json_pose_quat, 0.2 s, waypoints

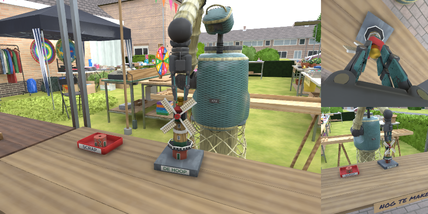R 731 -56 288, 1 1 -100, -29 96 1, 26. Camera 1470 169 437, -89 -37 -25, -38 92 -2
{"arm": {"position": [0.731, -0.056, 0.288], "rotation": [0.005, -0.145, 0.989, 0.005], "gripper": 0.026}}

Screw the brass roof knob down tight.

{"arm": {"position": [0.732, -0.055, 0.288], "rotation": [0.005, -0.150, 0.989, 0.005], "gripper": 0.040}}
